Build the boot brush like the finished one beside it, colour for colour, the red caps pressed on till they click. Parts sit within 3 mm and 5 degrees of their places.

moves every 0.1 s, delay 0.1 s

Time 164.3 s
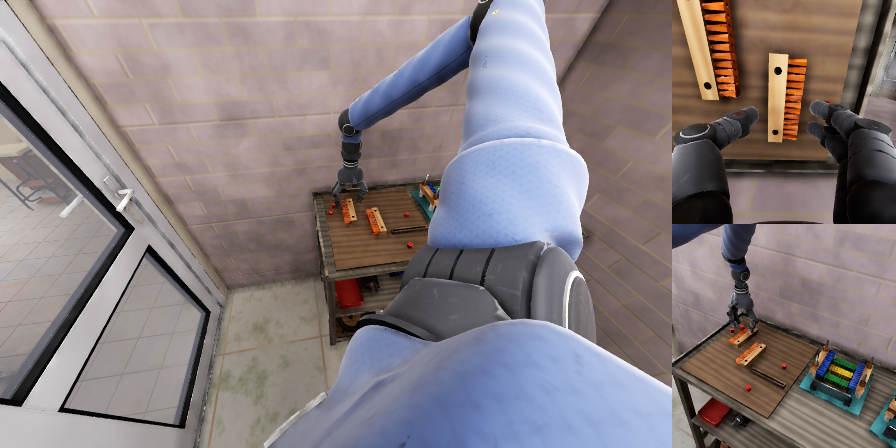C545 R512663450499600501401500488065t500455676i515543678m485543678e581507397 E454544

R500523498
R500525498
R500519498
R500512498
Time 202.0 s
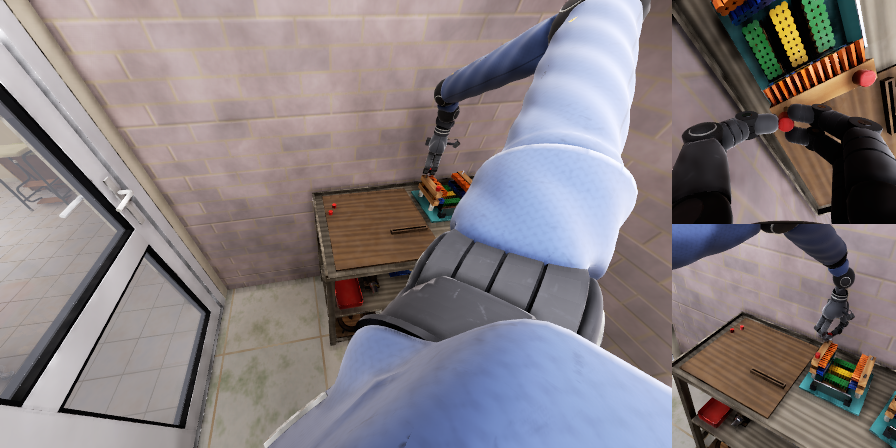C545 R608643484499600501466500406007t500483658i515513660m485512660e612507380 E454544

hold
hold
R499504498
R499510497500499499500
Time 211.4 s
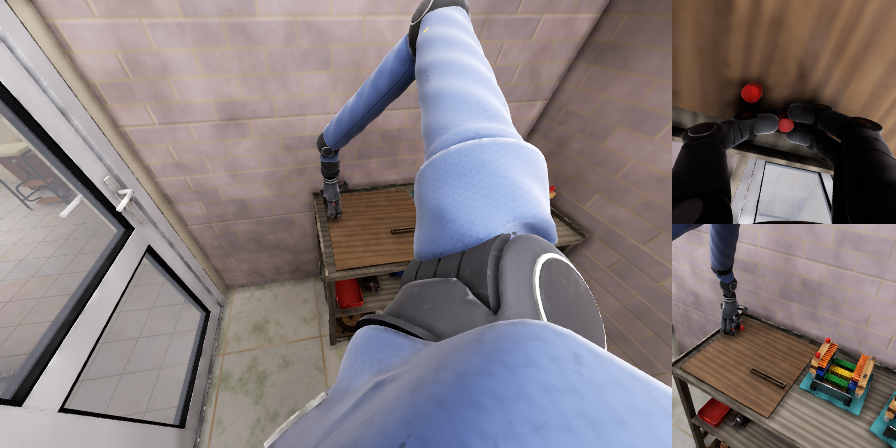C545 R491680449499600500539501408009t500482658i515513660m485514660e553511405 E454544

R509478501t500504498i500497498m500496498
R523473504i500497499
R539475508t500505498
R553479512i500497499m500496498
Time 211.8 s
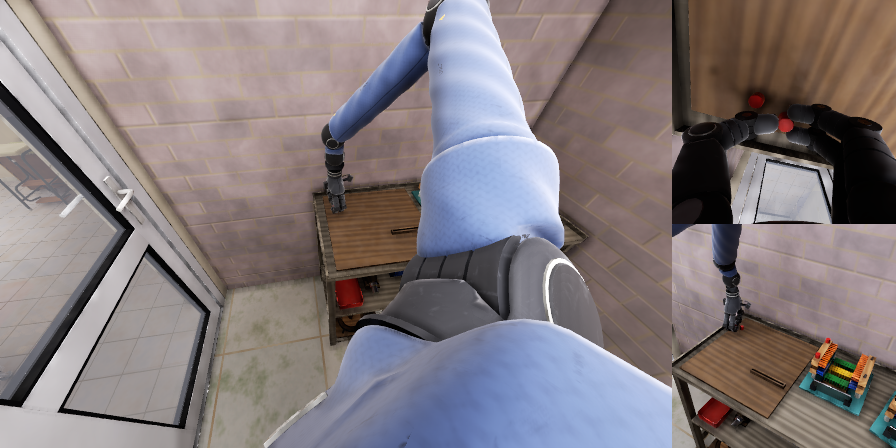C545 R498671451499600501539501408008t500483658i515513659m485514660e559506402 E454544

R560482514i500496498m500495498
R560483514t500505498
R560482514
R560482514500501499500m500494497
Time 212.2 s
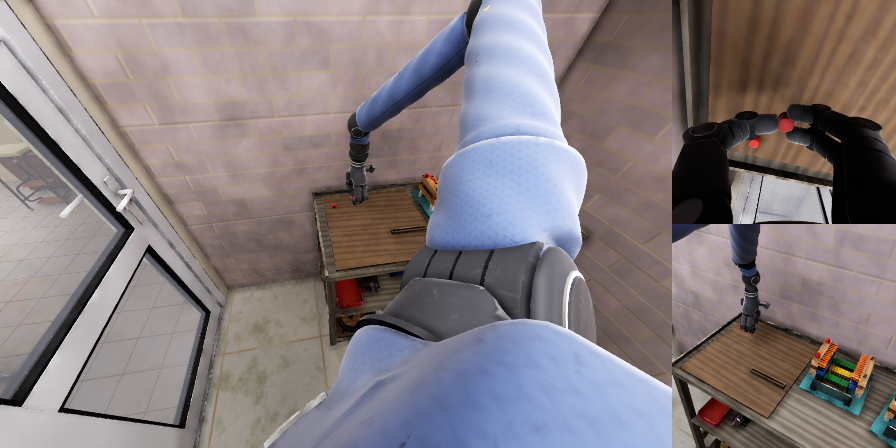C545 R523664458498600501539501408007t500483658i515513659m485513660e578503396 E454544

R559482514i500496498
R560482514
R561482514
R561482514500501499500e516496490
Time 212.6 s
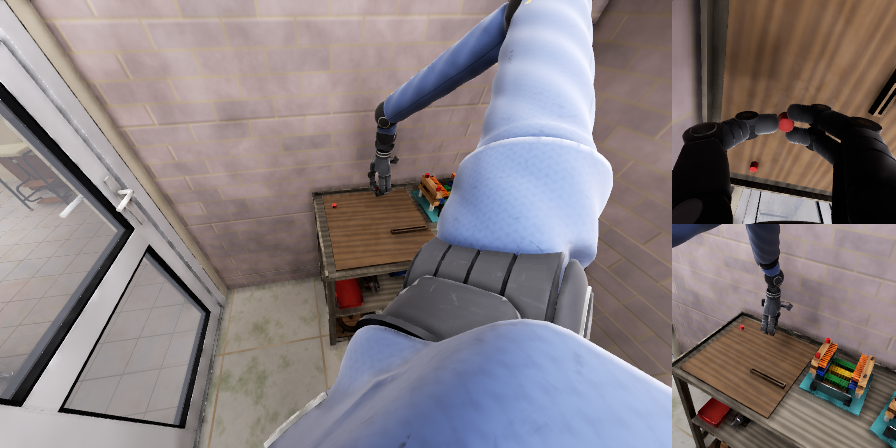C545 R548657464498600501539501408007t500483658i515513659m485513660e593501389 E454544

R561482515
R560482514
R559483513
R559482514500501499500
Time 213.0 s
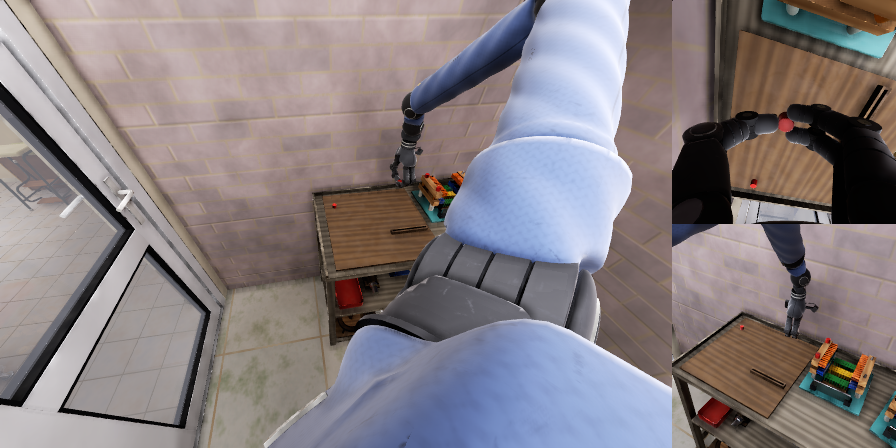C545 R575650471499600500538501407007t500483658i515513659m485513660e601497383 E454544

R559482514
R560482514
R561486514
R561492514500501500500
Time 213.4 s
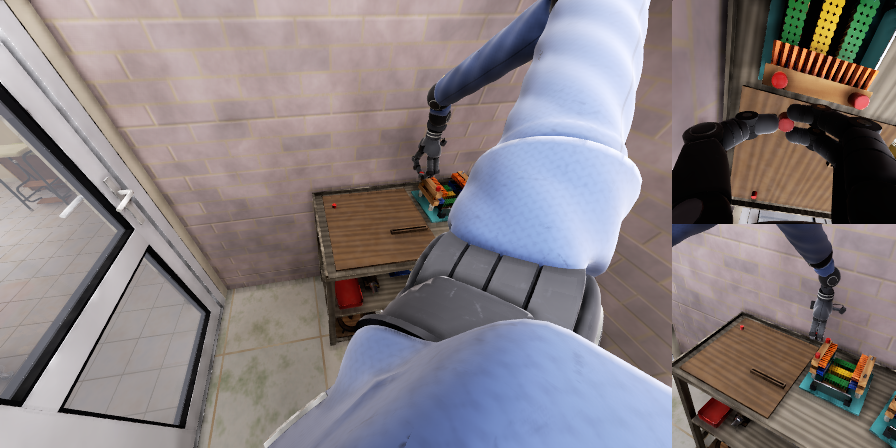C545 R600643478499600500537501407007t500483658i515513659m485513660e605496379 E454544

R562497514
R562499514501501499500
R562500514
R560500514
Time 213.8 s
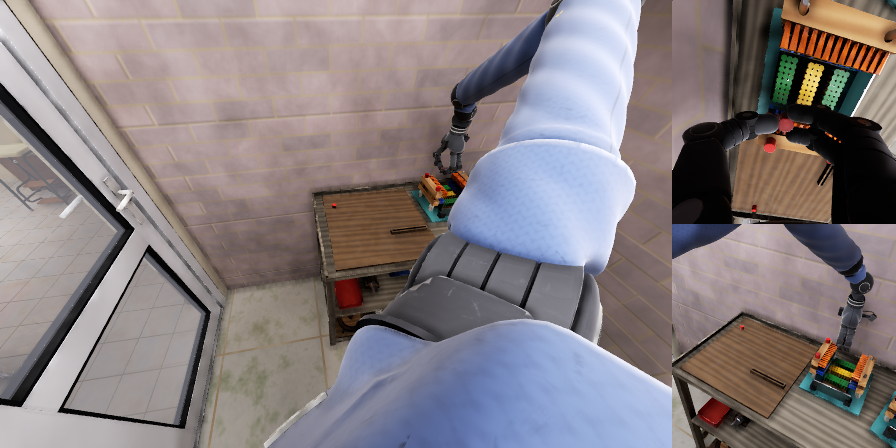C545 R627643485499600500536501407007t500483658i515513659m485513660e607502381 E454544

R554500512
R546500509
R532499506
R521498503
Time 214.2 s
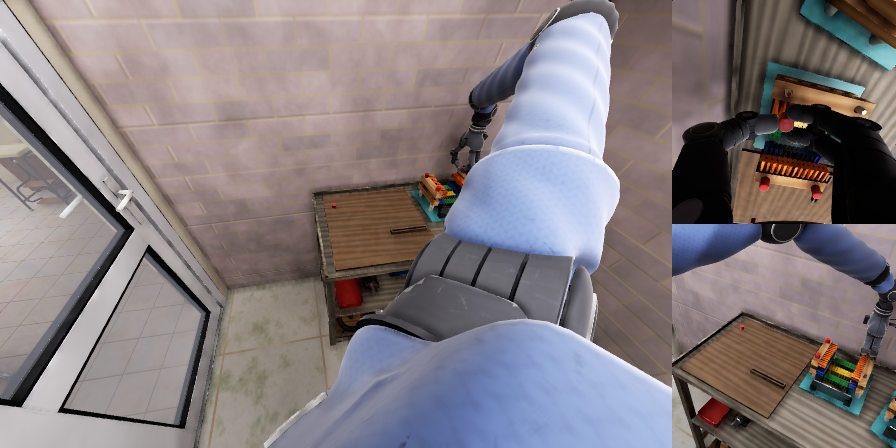C545 R650644491499600500536501407007t500483658i515513659m485513660e608515385 E454544

R510498501
hold
hold
hold
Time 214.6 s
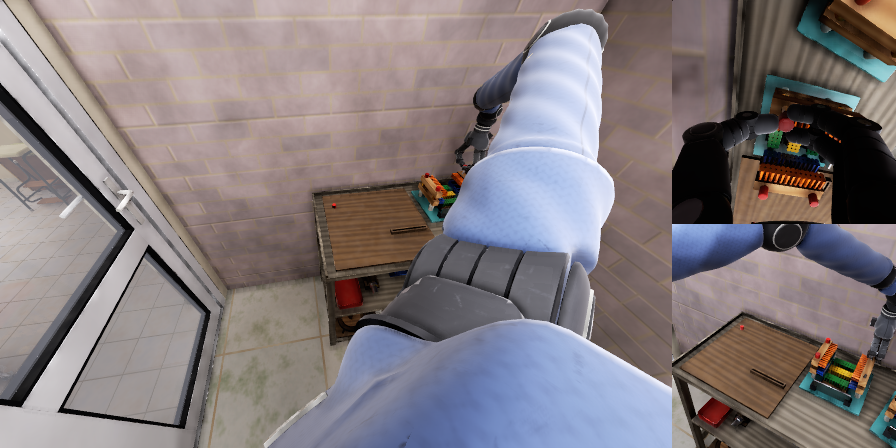C545 R653644492499600501536501407007t500483658i515513659m485513660e608517386 E454544

hold
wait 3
R501501498
R502503498500501499500
R502504498
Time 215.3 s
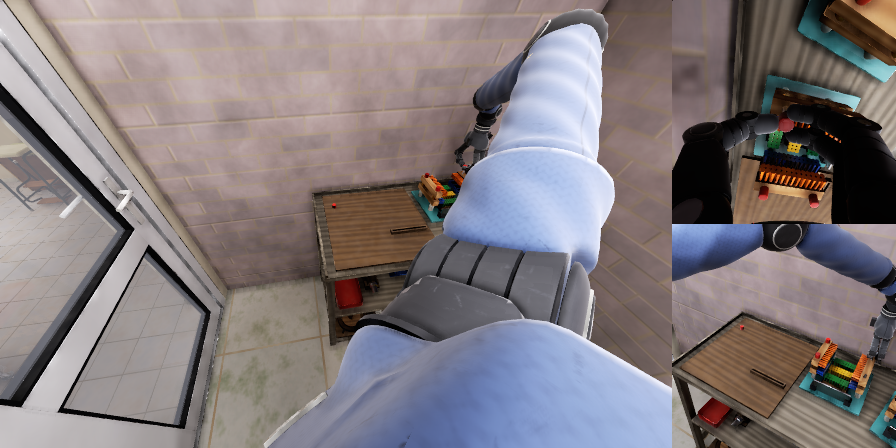C545 R653645492500600501536501407007t500483658i515513659m485513660e608518387 E454544

R500504498
R499505498
R499506498
R499507497
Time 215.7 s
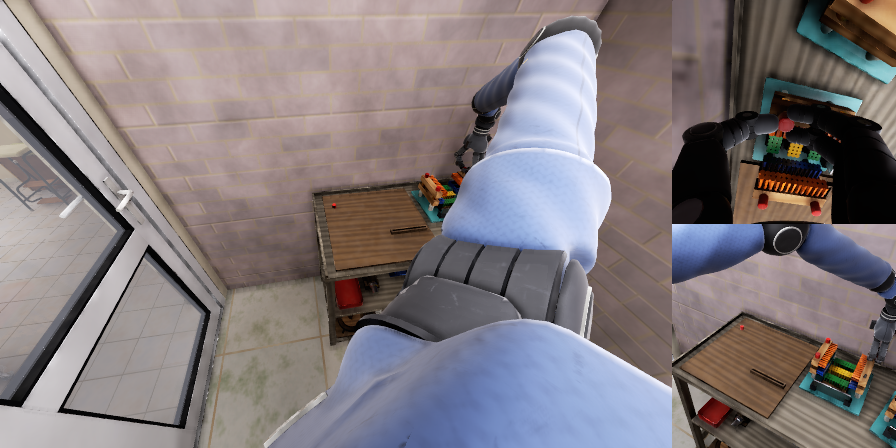C545 R653648493500600500535500406007t500483658i515513659m485513660e608521387 E454544

R499506497
R499503497
hold
hold
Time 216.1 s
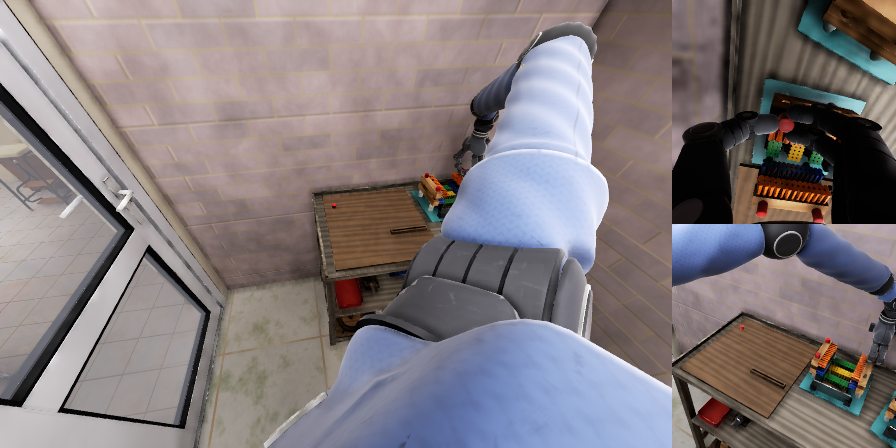C545 R654650493500600500535500406007t500483658i515512659m485513659e608522388 E454544

R499499497t500503499i500498499m500497499
Rt500500501i500499500m500499500
Rt500498500i500502500m500502500
R499497497t500497500i500503500m500503500
R499490497t500496500i500504500m500504500
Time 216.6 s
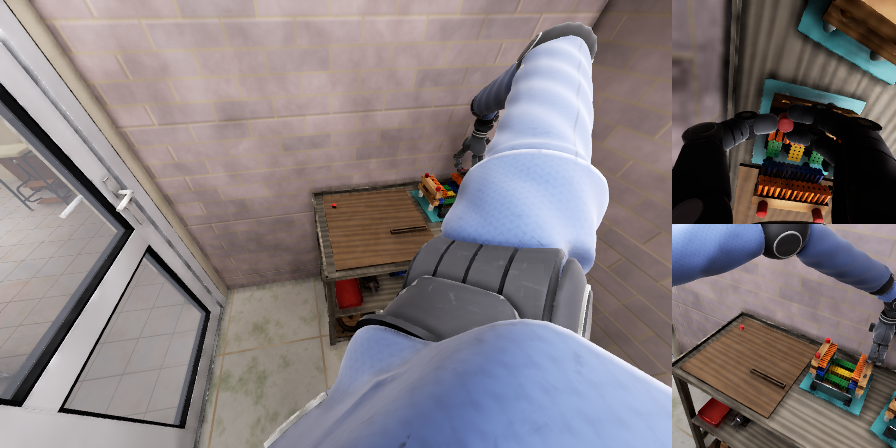C545 R654650493500600501535500406009t500482659i515513659m485514660e608522388 E454544

R499483496t500492501i500510500m500509500
R501483489501499500500t500494500m500509500
R504489482i500507501
R504495482
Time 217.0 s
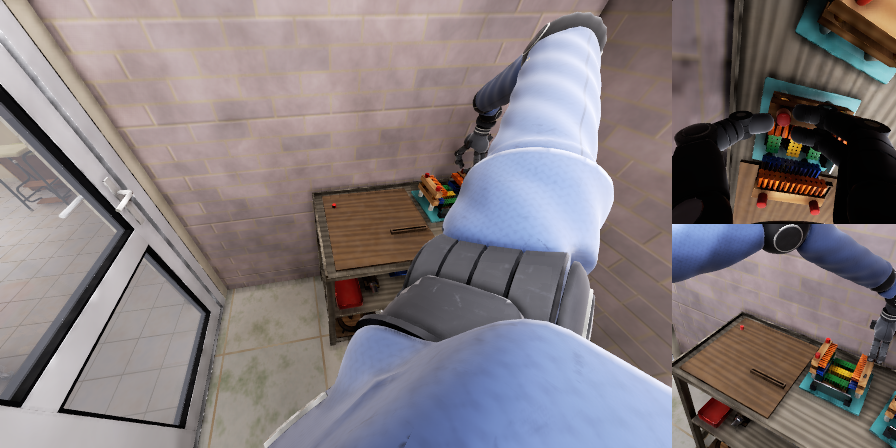C545 R654646491500600501535501406023t500475659i515521659m485521660e610517385 E454544

R503499487
R501501493499500500500
R500502496t500501500
R499503498m500499500
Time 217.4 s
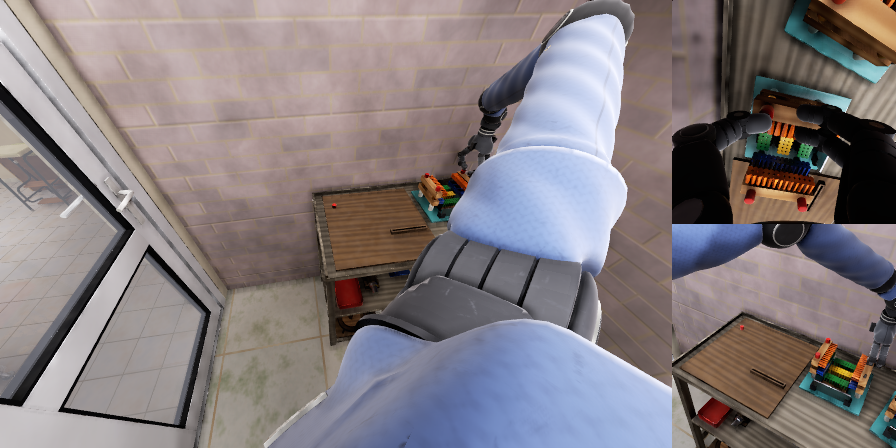C545 R656645486500600501536501407028t500474658i515524660m485525660e612514383 E454544

R499505497
R500507497
R500509497t500499502
R500509497
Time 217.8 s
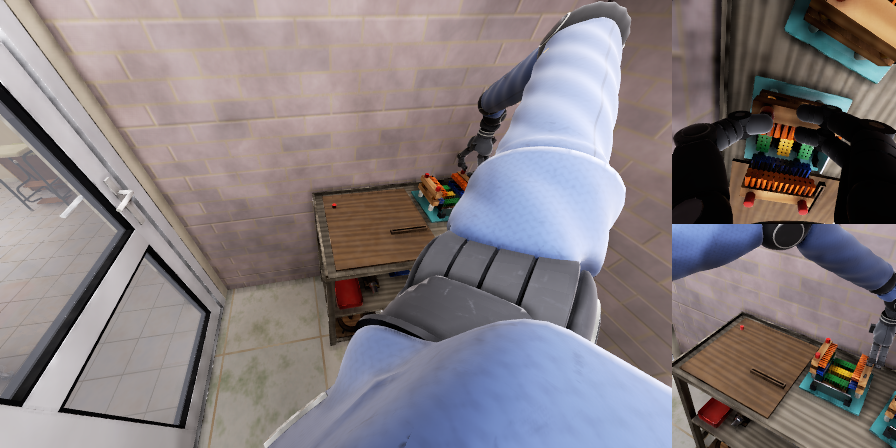C545 R656647487500600502536501407025t500476656i515524660m485524660e613516383 E454544

Rt500497504
Rt500497505
Rt500496506
R500506495
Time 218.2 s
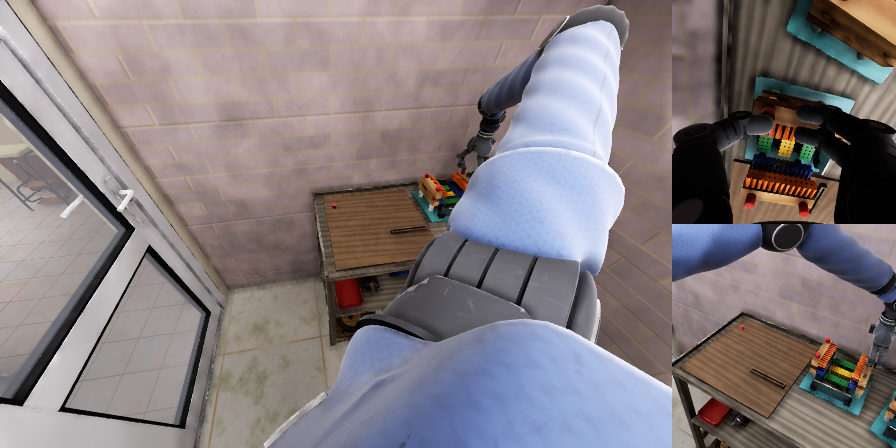C545 R656647488500600502536502407025t500476655i515524660m485524660e614516383 E454544

R500498495t500495507
R498489495t500495507
R484482494499501500500
R467478493499502500500
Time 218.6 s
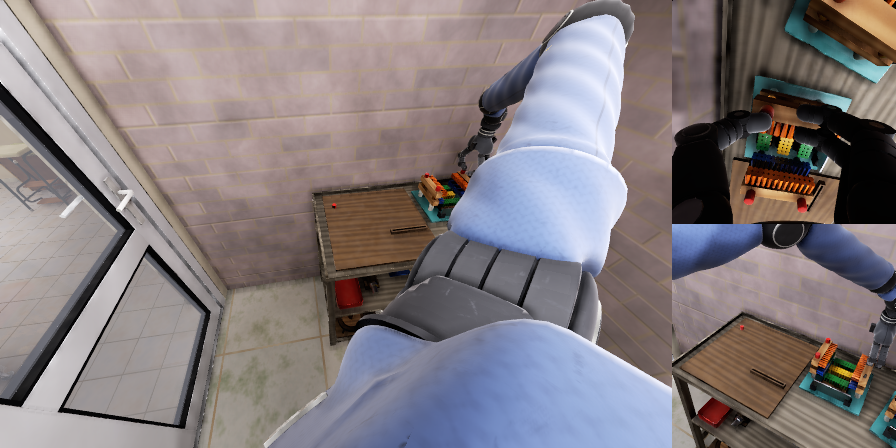C545 R653644486500600501535501406029t500472662i515524660m485524660e612511381 E454544

R449483490499504500500t500502498
R437493488500505500500t500503496
R433501489500506500500e496494500
R434503489499507500500
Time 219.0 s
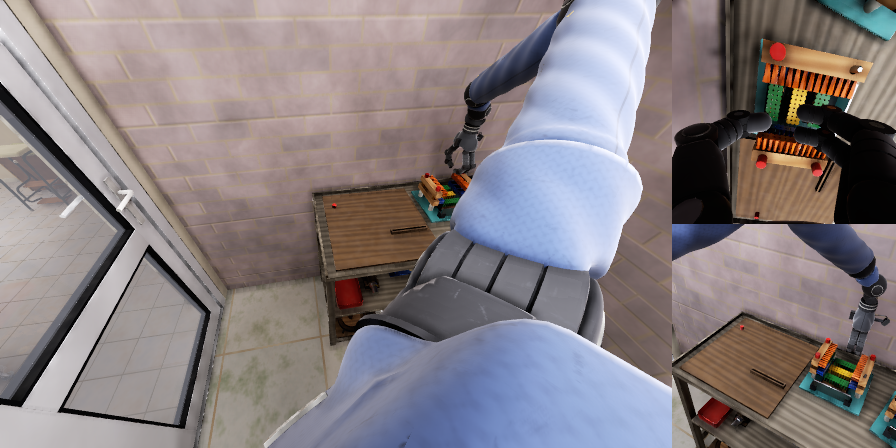C545 R633640482500600502530501405027t500474660i515524660m485524660e611502379 E454544

R435504490499508501500
R435503490500508501500
R434505489500508501500
R434507488500508500500
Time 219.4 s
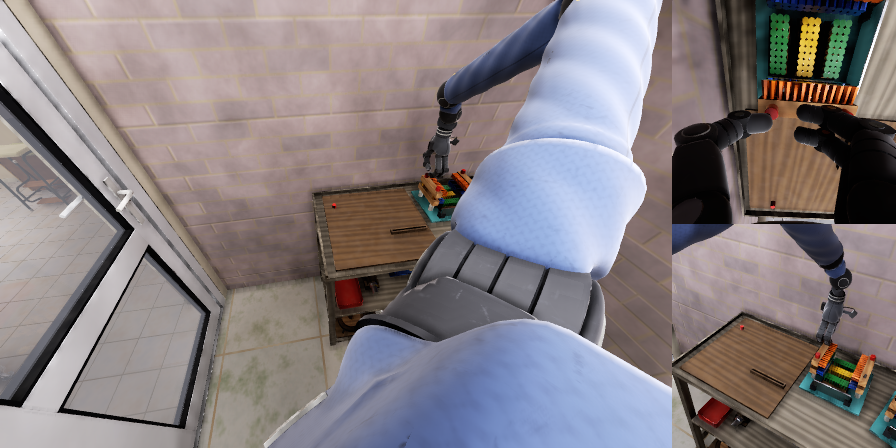C545 R601643478500600501517501401027t500475659i515524660m485524660e609499378 E454544

R435509489500509500500
R435509489500509501500
R436509489500509501500
R436509490500509501500
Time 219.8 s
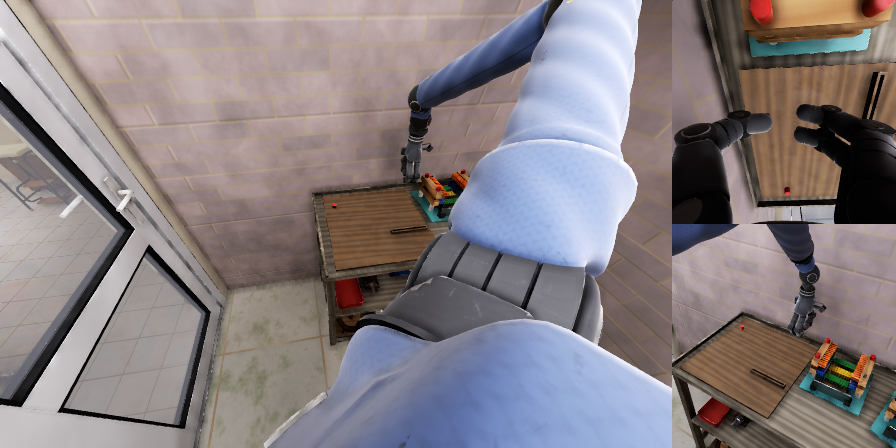C545 R573648474501600501503501400027t500475659i515524660m485524660e605502382 E454544

R435509490500509501500
R435509489500509501500
R436509489500509501500
R435509489500509501500
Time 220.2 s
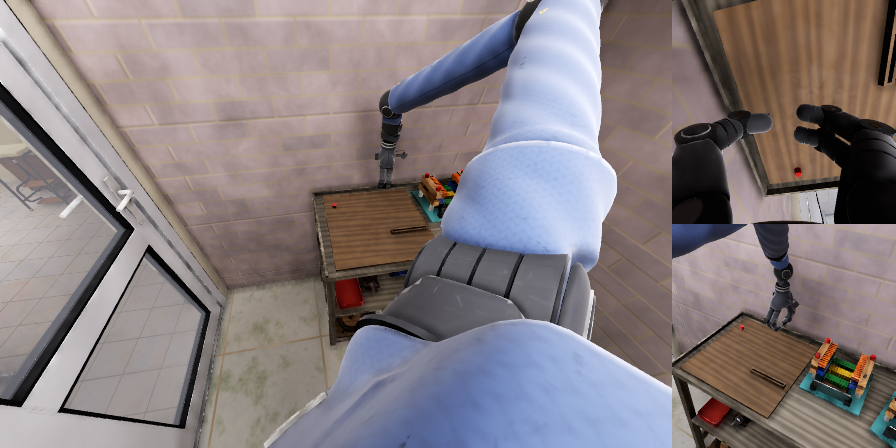C545 R548652470501600501491501400027t500475659i515524660m485524660e599505387 E454544

R435509490500508501500
R435509490500507501500
R437508490500506501500
R439508490501506501500
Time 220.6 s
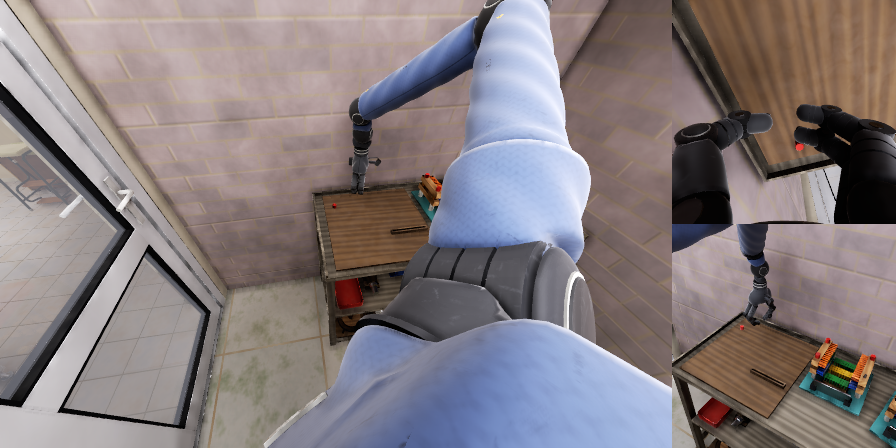C545 R520657466501600501479501402027t500475659i515524660m485524660e584507396 E454544

R447507491501504501500
R458505493500503501500
R472502495
R483500497500501501500
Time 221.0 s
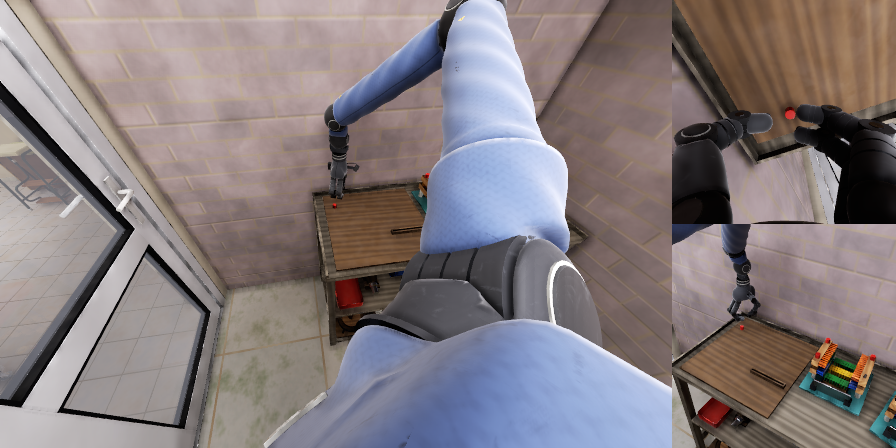C545 R499661462501600501473501404027t500475659i515524660m485524660e565508402 E454544

R492499498
hold
hold
hold
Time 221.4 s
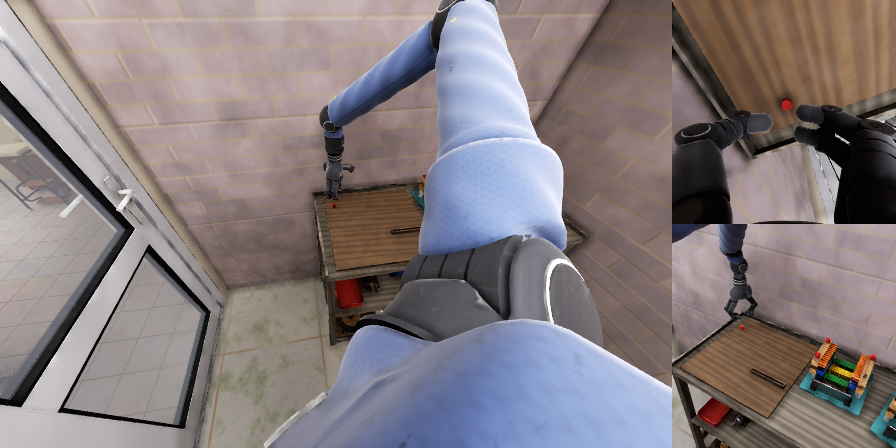C545 R496662462500600501473501404027t500475659i515524660m485524660e564508402 E454544

R498504498500500501500
R495513498
R496524498
R496530498
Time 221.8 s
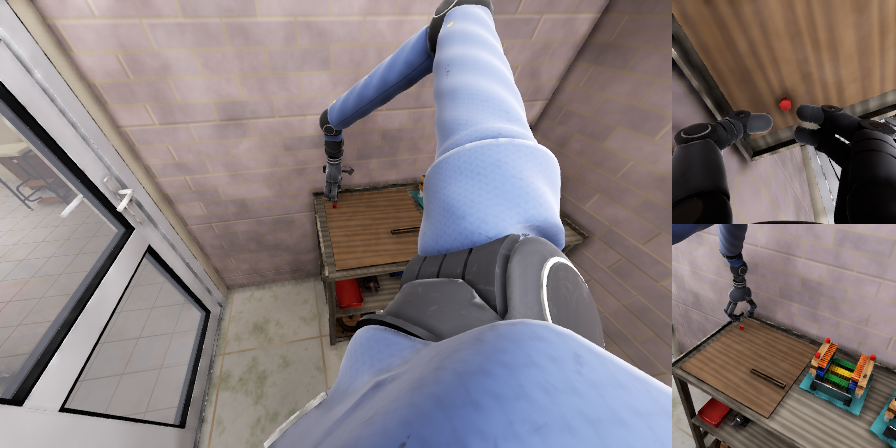C545 R495668462500600500473500404027t500475659i515524660m485524660e561512404 E454544

R498530497
R500524498501500501500
R501515499
R501509498
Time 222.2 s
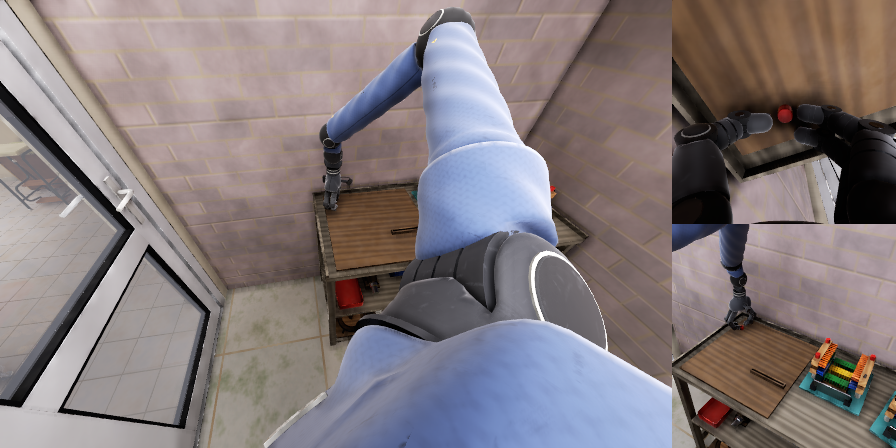C545 R495678462499600500473500404027t500475659i515524660m485524660e559517405 E454544

R500504498
hold
hold
R500498499
Rt500504500i500496500m500496501
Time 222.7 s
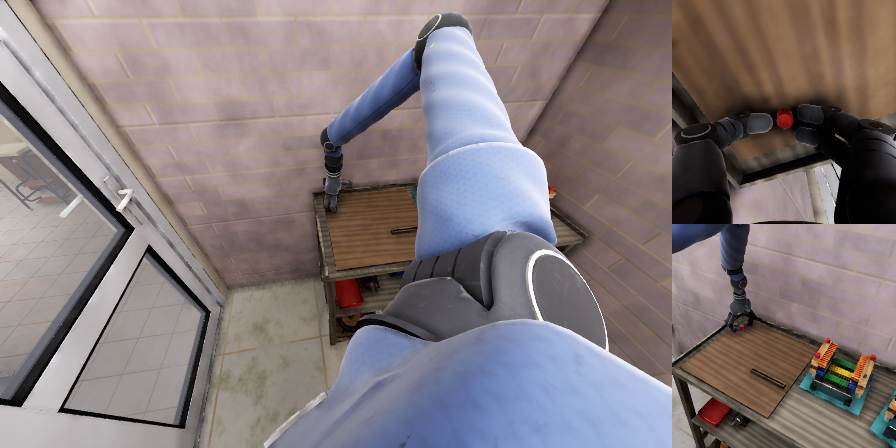C545 R494680462499600501473501404027t500475659i515524660m485524660e558519406 E454544

Ri500495500
Rt500504500i500495500m500495500
Rt500504500i500495500m500495500
Ri500495500m500495500
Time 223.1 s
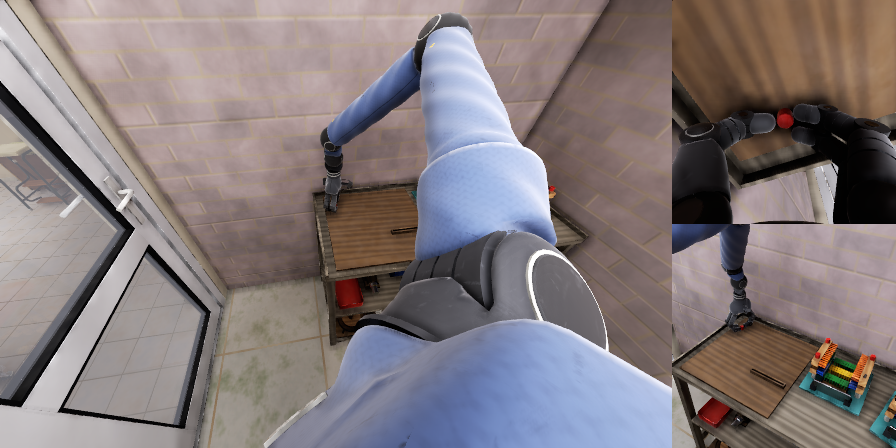C545 R494680462499600501473501404017t500479659i515519660m485519660e558519406 E454544

Rt500503500i500495500m500495500
Rt500499500i500499500m500495500
Rm500495500
Rm500495499
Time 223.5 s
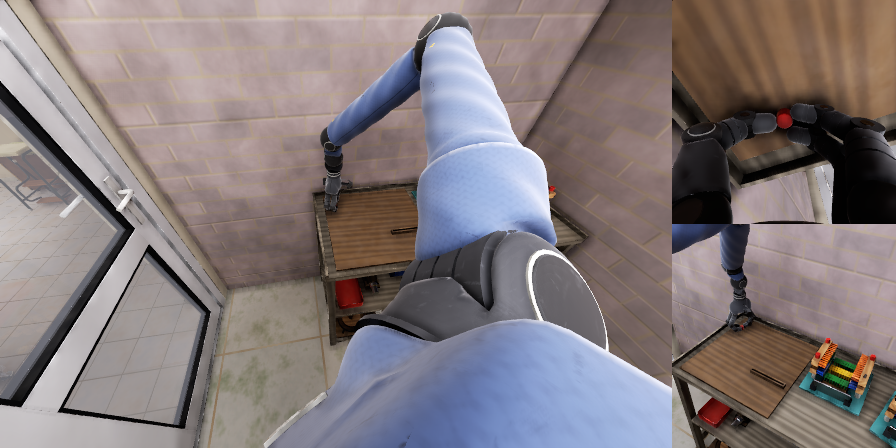C545 R494680462499600501473501404013t500479659i515517661m485513660e558519406 E454544

Rm500495500
Rt500502499i500499499m500500499
Rt500504498i500497498m500499499
Rt500506497i500496498m500498498
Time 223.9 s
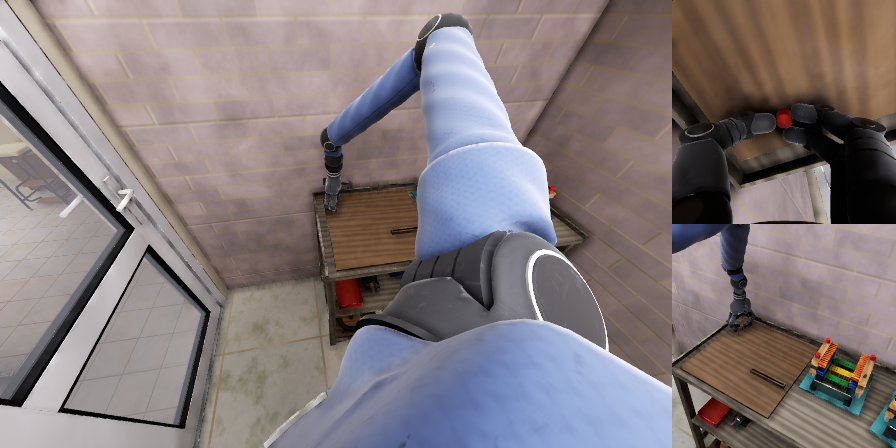C545 R494680462499600501473501404010t500480658i515516660m485510659e558519406 E454544

Rt500504499m500499500
Rm500499500
Ri500495499m500499500
R500496499t500503499i500495498
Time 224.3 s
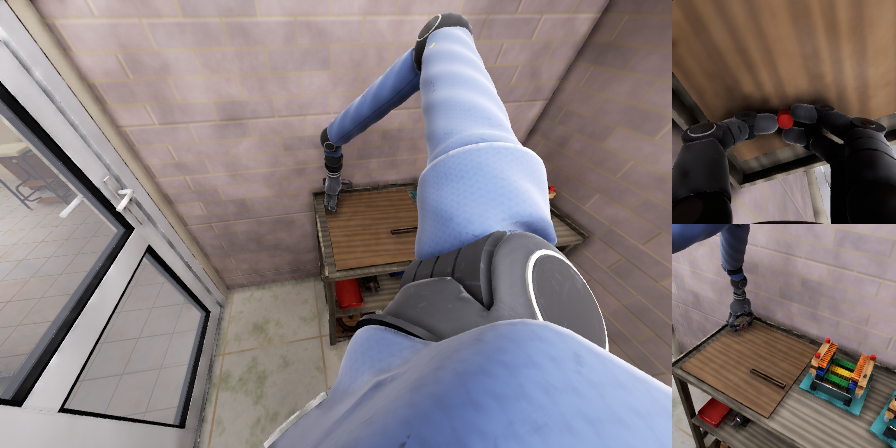C545 R494680462499600501473501404008t500482658i515516660m485509659e558519406 E454544

R501489499
R505481498t500504499i500494498m500498500
R522476498
R541477499
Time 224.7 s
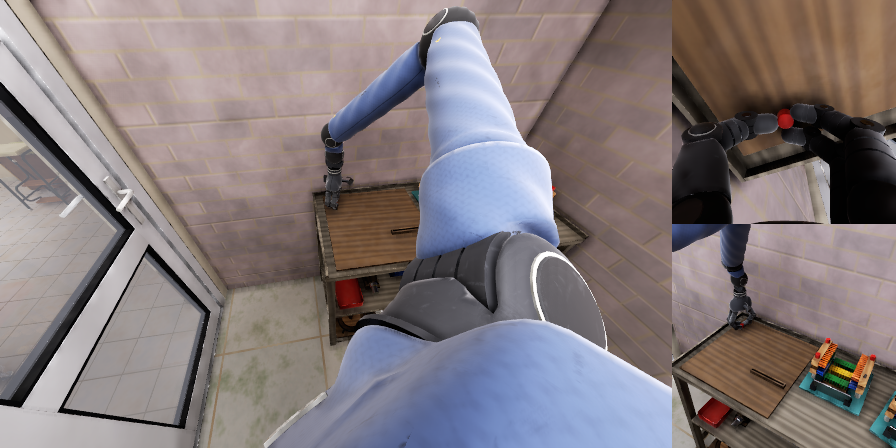C545 R499674462499600501473501404007t500482658i515516661m485507659e564515404 E454544

R555479499499501500500t500504498i500493496m500499499
R561481499m500499499
R560482499t500505498i500492496
R554484499m500499499
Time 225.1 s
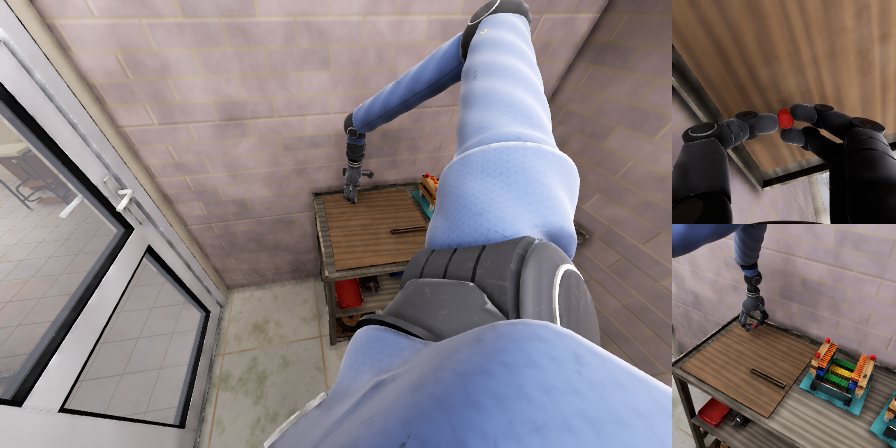C545 R520667462498600501472500404006t500483658i515516661m485506658e580513399 E454544

R551484499
R549485499500501499500e527495485
R549485500e511480487
R554483500500501499500e495462487
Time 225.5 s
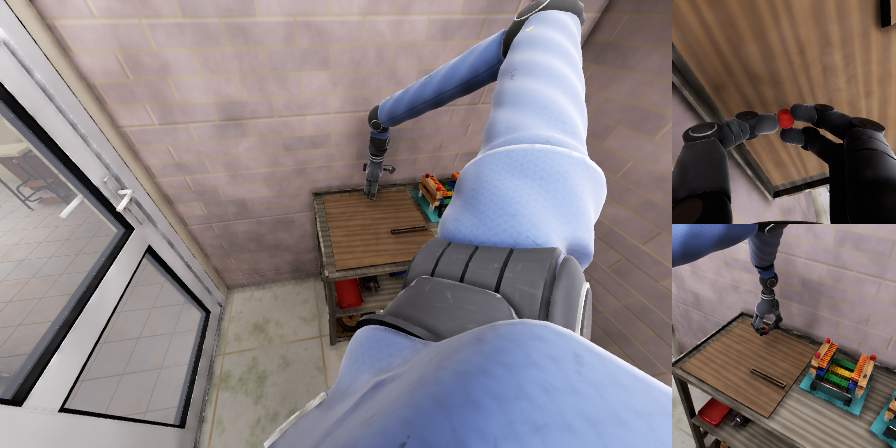C545 R541662462498600501471500404006t500483658i515516661m485506658e598512391 E454544

R560480499e496463486
R566479499500501499500e510476483
R567480499e518488483
R565482499500501500500
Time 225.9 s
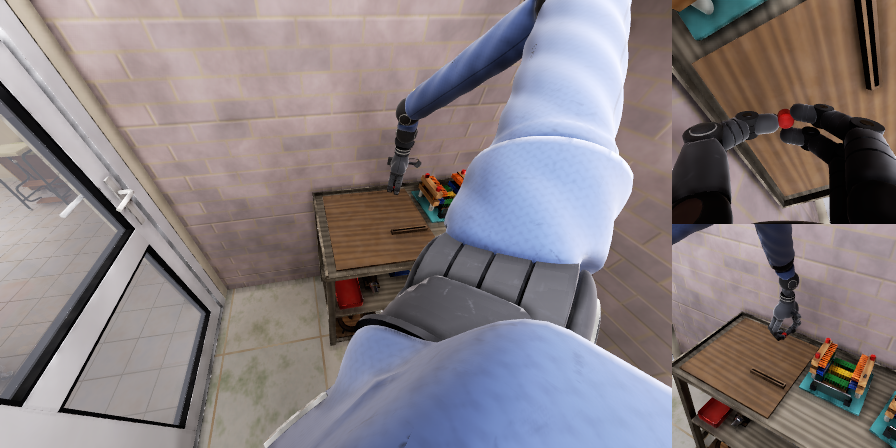C545 R568654463498600501470500405006t500483658i515516661m485506658e601497383 E454544

R564482500500501499500
R564481500500501499500
R565480500500501499500
R565484499500501499500
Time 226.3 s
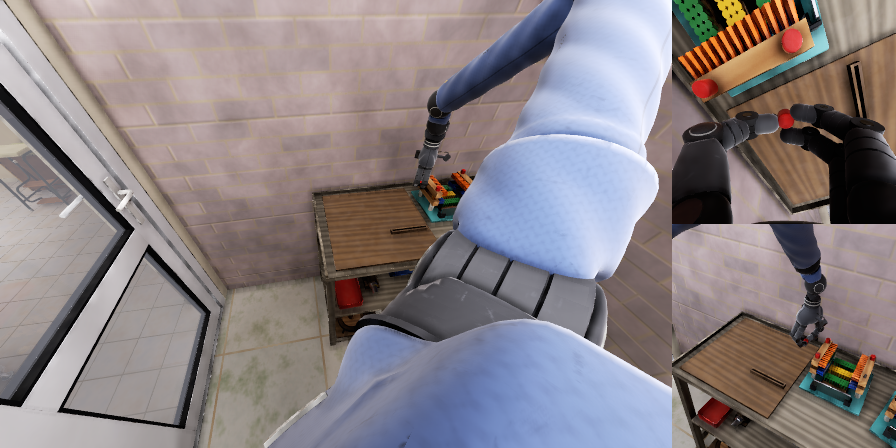C545 R599645464498600501469500405006t500483658i515516661m485506658e610490372 E454544

R566491499500501499500
R567496500i500491495m500499500
R567498499500501499500
R566498499
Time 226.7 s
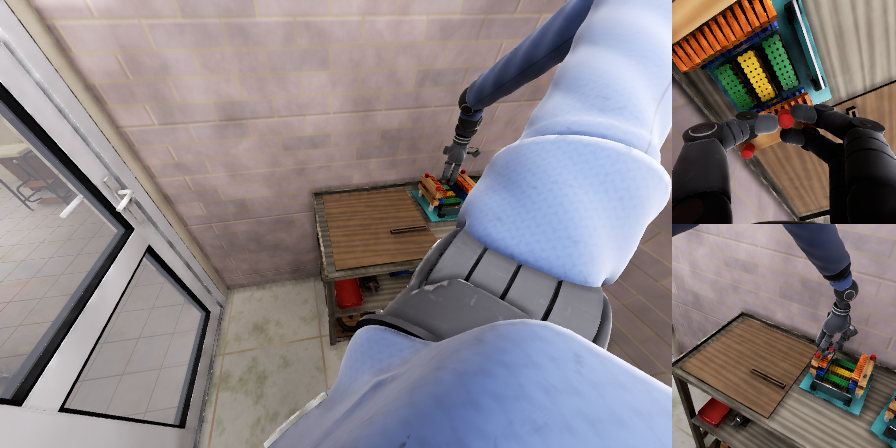C545 R628643465499600500468500405005t500483658i515516661m485506658e615491369 E454544

R564499499500501500500
R557498499
R547498499
R532499499
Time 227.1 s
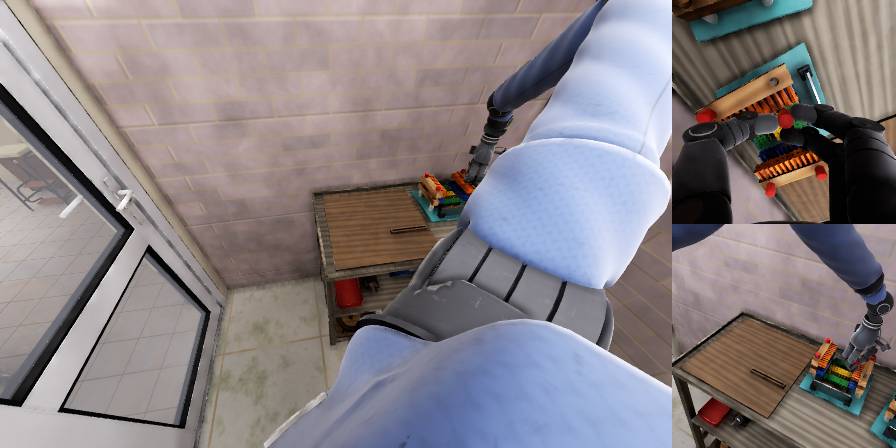C545 R652643465498600500467499406005t500483658i515516661m485506658e619497369 E454544

R520499499
R509498499
R503498498
hold
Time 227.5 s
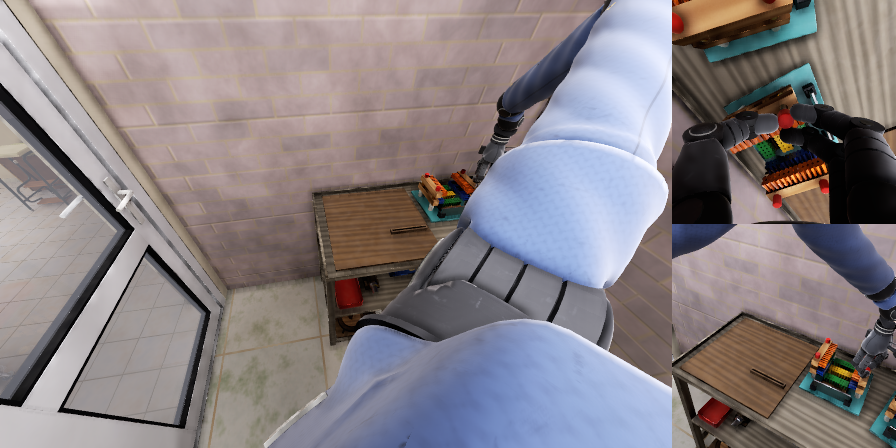C545 R658643465498600500467500406005t500483658i515516661m485506658e620498369 E454544

R499499498500500499500
hold
hold
hold
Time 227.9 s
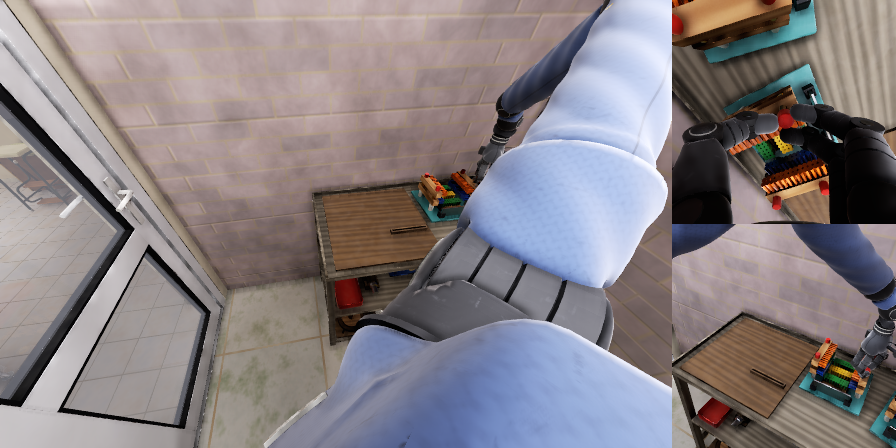C545 R658644465499600500467500406005t500483658i515516661m485506658e620498369 E454544

hold
hold
hold
R499498498
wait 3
R501500500500501499500
R502503502499501497500
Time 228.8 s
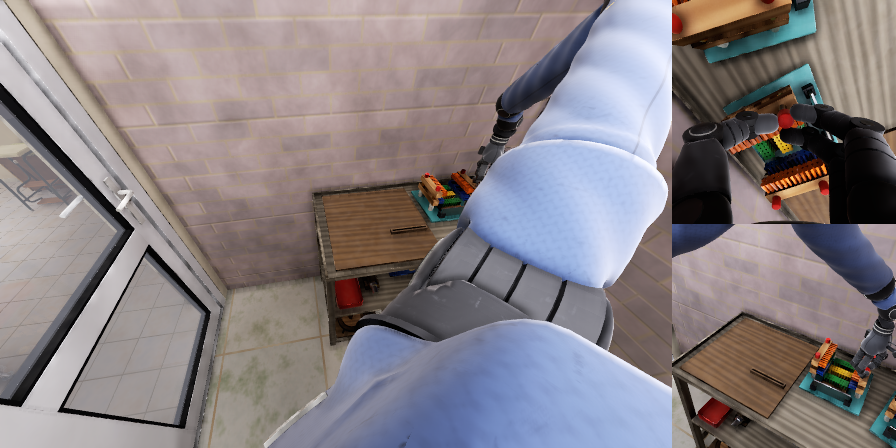C545 R657644465499600500467500406005t500483658i515516661m485506658e620498369 E454544

R501504501
R499504500
R500505498
R500507498
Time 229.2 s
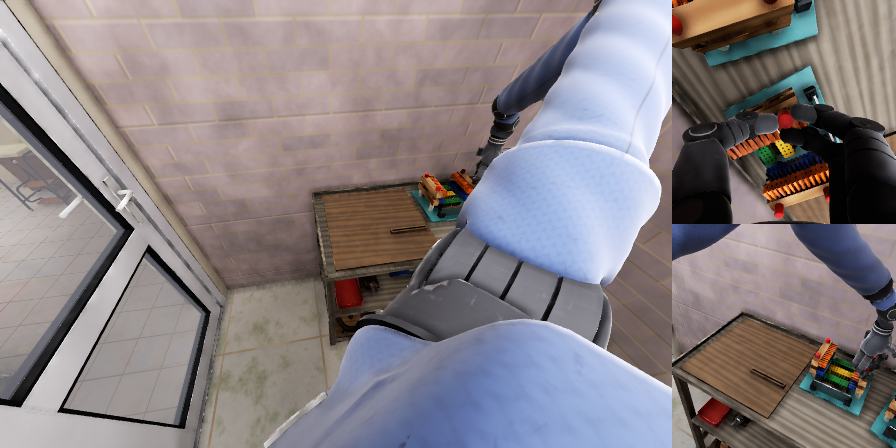C545 R658646466502600499466500406005t500483658i515516661m485506658e619500371 E454544

R500507498
R500505499
R500502499
hold
